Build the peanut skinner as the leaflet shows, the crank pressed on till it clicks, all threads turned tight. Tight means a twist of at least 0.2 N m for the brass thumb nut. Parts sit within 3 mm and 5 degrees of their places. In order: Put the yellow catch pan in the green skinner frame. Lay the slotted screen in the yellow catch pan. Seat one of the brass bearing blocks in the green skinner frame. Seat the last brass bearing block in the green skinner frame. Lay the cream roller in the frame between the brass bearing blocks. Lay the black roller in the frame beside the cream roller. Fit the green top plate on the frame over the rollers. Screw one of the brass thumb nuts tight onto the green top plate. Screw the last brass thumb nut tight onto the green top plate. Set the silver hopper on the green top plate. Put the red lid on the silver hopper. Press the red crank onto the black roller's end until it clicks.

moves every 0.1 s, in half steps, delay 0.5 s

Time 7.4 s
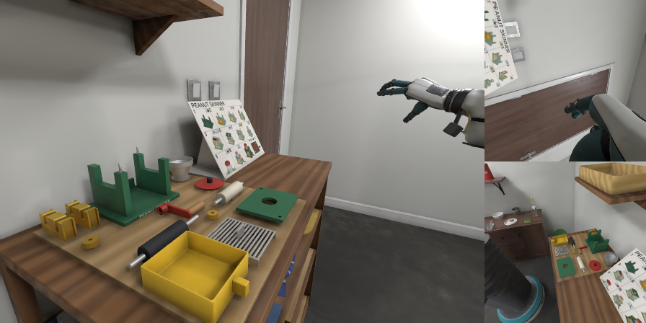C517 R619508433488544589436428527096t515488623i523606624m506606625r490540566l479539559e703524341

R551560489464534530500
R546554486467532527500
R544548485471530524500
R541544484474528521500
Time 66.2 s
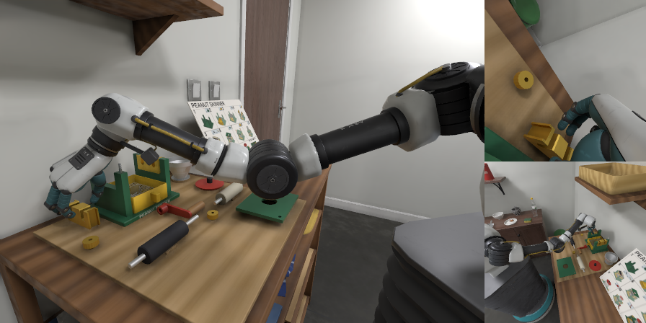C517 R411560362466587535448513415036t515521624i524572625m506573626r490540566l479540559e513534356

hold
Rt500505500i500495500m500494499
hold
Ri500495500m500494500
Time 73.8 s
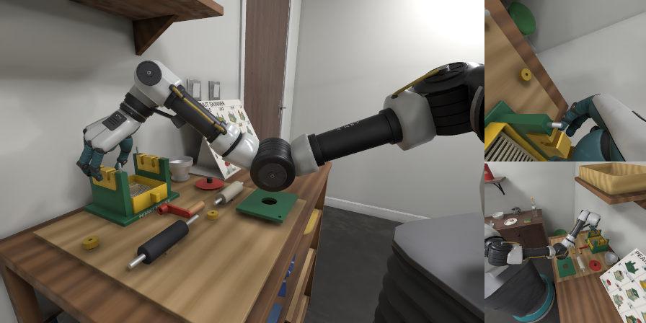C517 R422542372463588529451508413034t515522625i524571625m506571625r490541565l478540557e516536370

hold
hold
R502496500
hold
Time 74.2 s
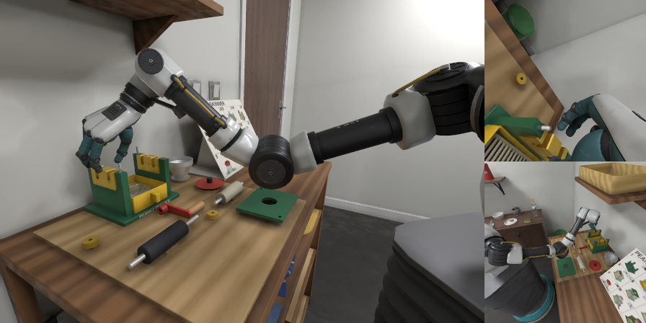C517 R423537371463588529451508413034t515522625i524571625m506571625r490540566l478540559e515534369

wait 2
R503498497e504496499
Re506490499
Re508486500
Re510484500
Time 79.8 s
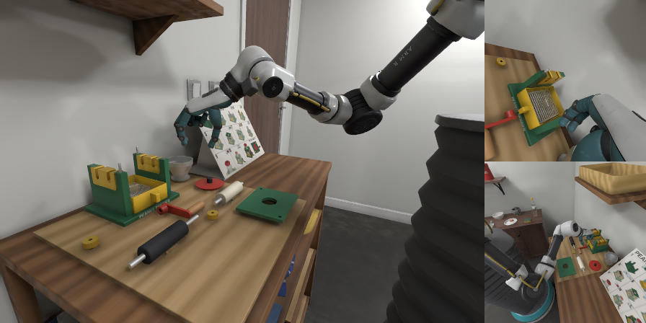C517 R473530390482596520402484492050t515514625i524579626m506579625r490540566l479539560e579509407

R520530507494520500500
R509514502498510500500
hold
hold
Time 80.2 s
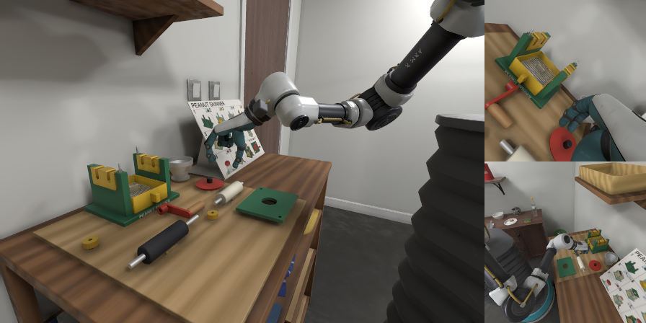C517 R488544396486598511406484529050t515514625i524579626m506579625r490540566l479539560e593507411

hold
hold
hold
R495498497
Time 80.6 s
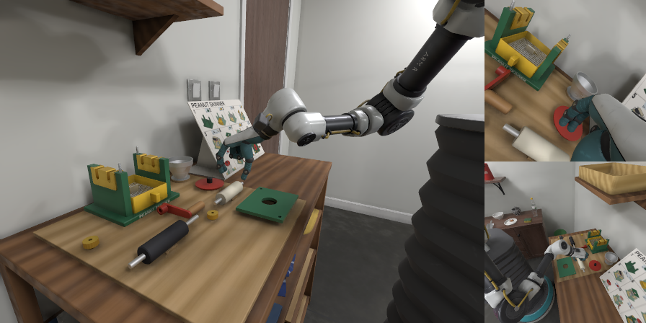C517 R493551398487599507412485545050t515514625i524579626m506579625r490540566l479539560e598510408

hold
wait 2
R498512499
R496526499
R494542500
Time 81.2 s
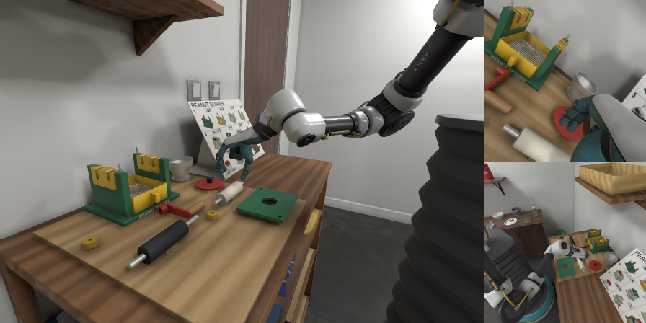C517 R492551397487599507412485545050t515514625i524579626m506579625r490540566l479539560e598511408

R494548500500500498500
R494546500
R496536499
R496522499
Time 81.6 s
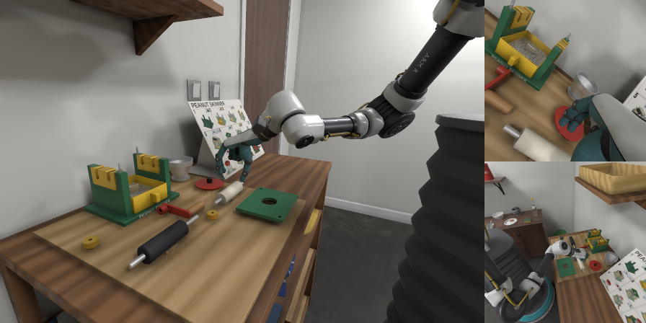C517 R492553398487599507412485544050t515514625i524579626m506579625r490540566l479539560e597511407

R498512499
hold
hold
hold
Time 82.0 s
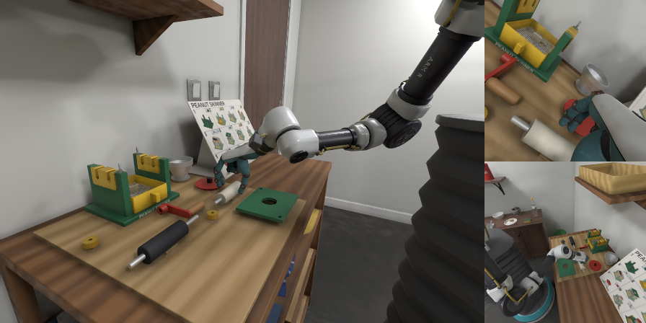C517 R491563398488599507412486545050t515514625i524579626m506579625r490540566l479539560e598517400

hold
hold
R502498500
hold
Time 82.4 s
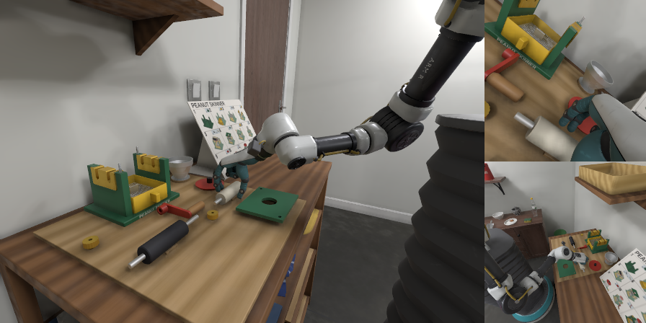C517 R490565398488599507412486545050t515514625i524579626m506579625r490540566l479539560e598519397

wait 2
Rt500508500i500495500m500495500
hold
Ri500495500m500495500
Rt500505500i500494500m500495500
Rt500505500i500494500m500495500
Rt500505500i500494500m500495500
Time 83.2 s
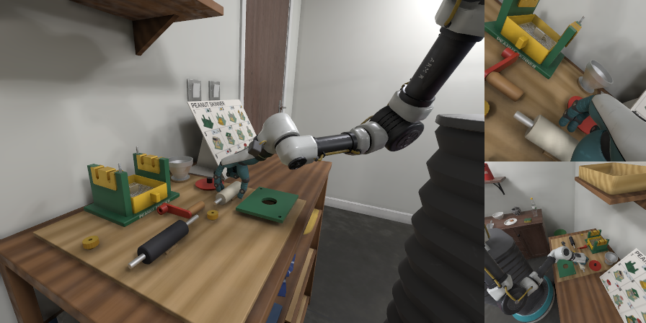C517 R490565398488599507412486545050t515514625i524579626m506579625r490540566l479539560e598518398

Rt500501499i500499499m500498500
Rt500509498i499496499m500498499r500500499l500500499
Rt501516496i499493498m500494498r500500497l500500497
Rt502522494i499489498m500491497l501500497
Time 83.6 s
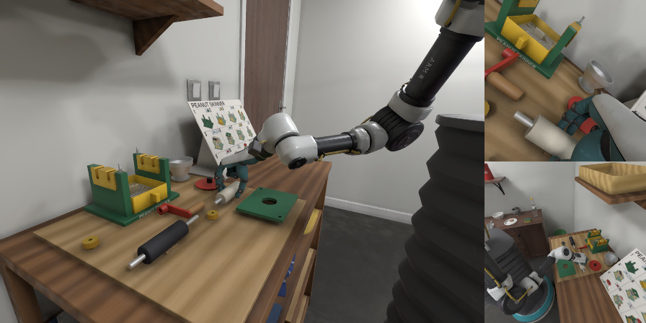C517 R490565398488599507412486545034t515523625i524572626m506572625r490540566l479539560e598518398

R500494498r500500497
R500488498r500500497l501501497
R497478497500500502500i498489497
R491464496r500500497l500500498
R483450496500500502500m499491497r500500497l500500498
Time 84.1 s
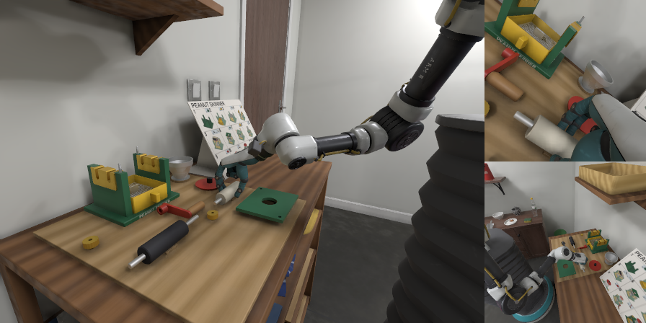C517 R490565398488599507412486545031t515525624i524570625m506571625r490540565l479539559e598518398

R472434495501500504500
R463426491503500505500r499501497l500501498
R448418488504500507500
R437420487504500507500
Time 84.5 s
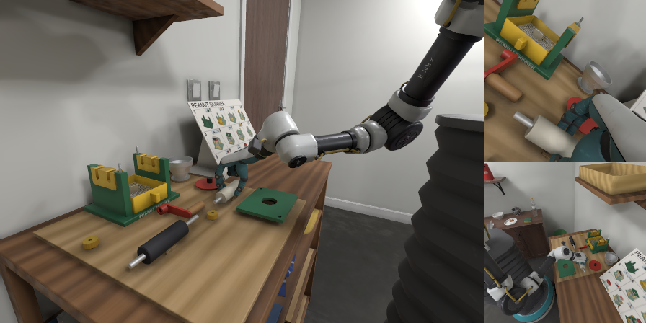C517 R490564398487599507412486545030t515525624i524570626m507570625r490540561l480540555e598518399

R429424487504500509500r500501499l500501499
R422432486506500509500
R418440485506500509500
R411448483504500509500r500501499l500501499
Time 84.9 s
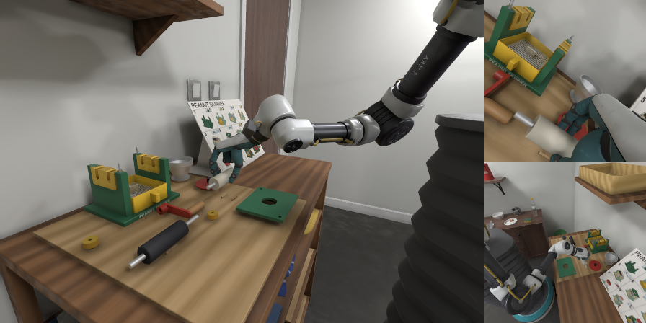C517 R485553398485599508412483545029t515525624i523570625m506570625r490540558l479540553e593516401

R407462484504500509500
R403472483505500511500
R403486483505500511500
R403498483504500509500
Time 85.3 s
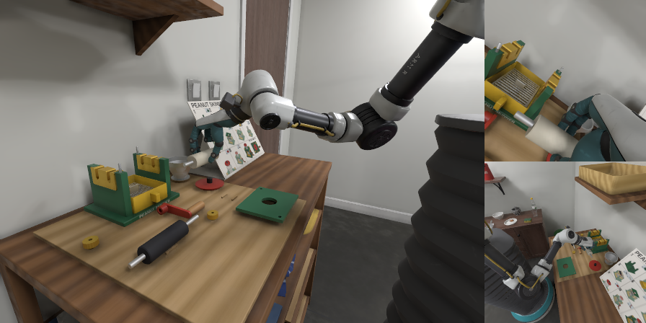C517 R471538396479597511413477544029t515525624i523570625m506570625r490541557l478541551e579518395

R405510484506500509500
R416516486506500509500
R431518488504500509500
R451514492502500508500
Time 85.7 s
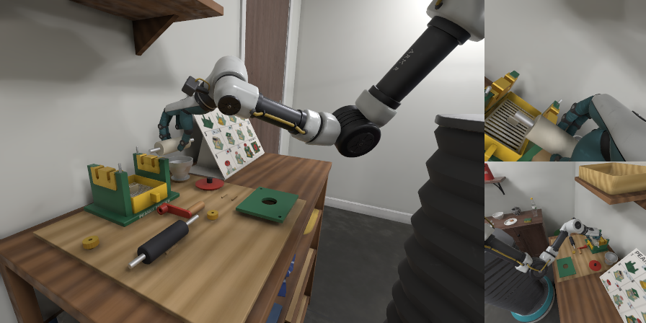C517 R452530393474595514415470543029t515525624i523570625m506570625r490542556l478542551e561519381

R468510496501500506500
R485506498
R495500497
hold
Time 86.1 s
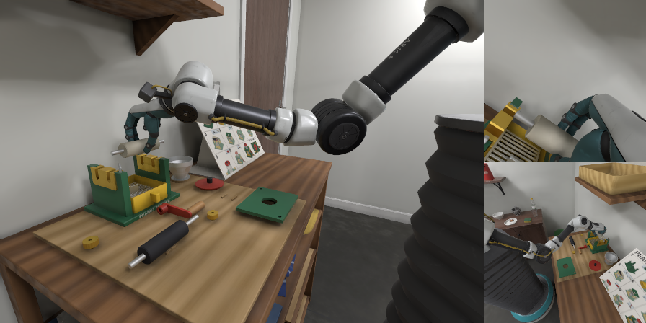C517 R432532390469593517417464542029t515525624i523570625m506570625r490542556l478542551e546514368

hold
hold
hold
hold
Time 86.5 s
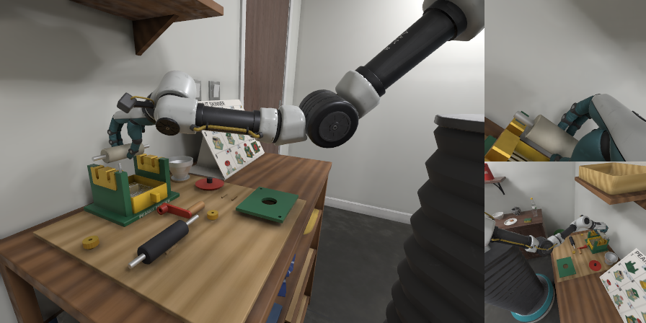C517 R424535389466592518418461542029t515525624i523570625m506570625r490542556l478542551e540510364

R506494500
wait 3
R503500497
R503508497
R505516497
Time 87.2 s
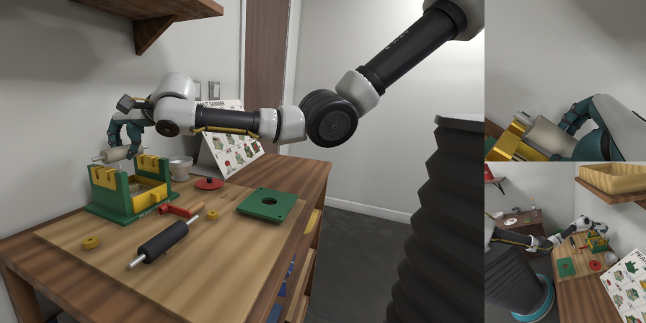C517 R423535389465592518418461542029t515525624i523570625m506570625r490542556l478542551e540510364

R506520499
R506518499
R504514499
R501512498
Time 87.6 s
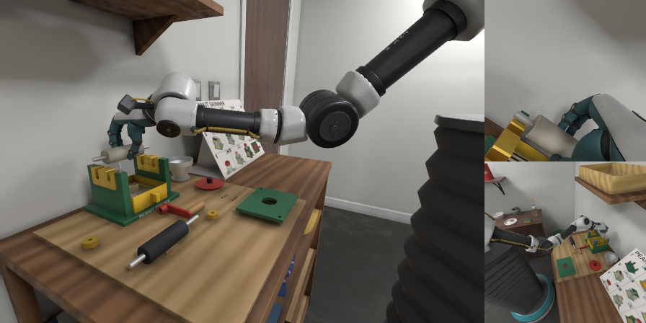C517 R424536389465592518418461542029t515525624i523570625m506570625r490542556l478542551e540510364

R501514498
R504514499
R504512499
R503506497t501520495i500490498m500491497r500501500
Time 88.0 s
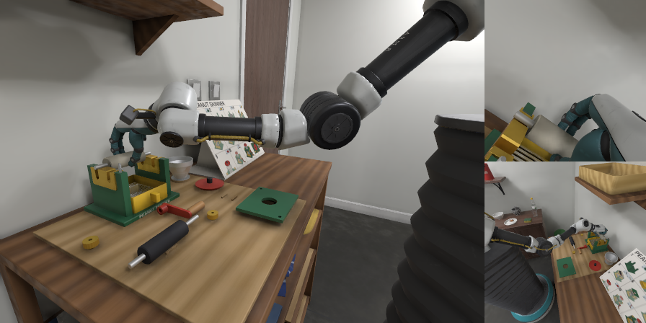C517 R424541389465592518418461542029t515525624i523570625m506570625r490542556l478542551e541510364

R503502497
hold
hold
hold
